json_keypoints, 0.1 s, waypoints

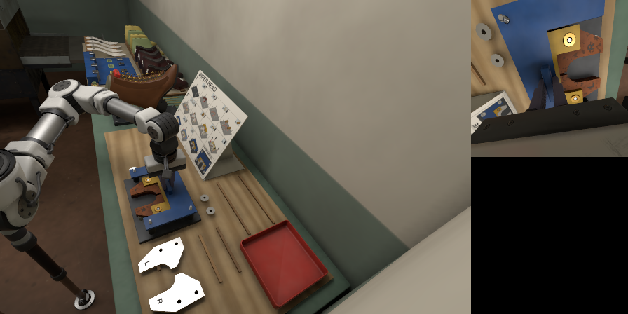R 598 56 85, 0 0 -100, -99 -11 0, 14. Base. Camera 533 -443 649, 39 65 -65, 91 -40 15
{"arm": {"points": [598.0, 56.1, 205.3, 614.8, 57.9, 85.3, 581.0, 54.2, 85.3]}, "base": [0.0, 0.0, 0.000]}

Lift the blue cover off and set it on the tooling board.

{"arm": {"points": [597.5, 55.8, 205.8, 608.8, 57.2, 85.9, 586.6, 54.6, 85.8]}, "base": [-0.6, 0.0, 0.000]}
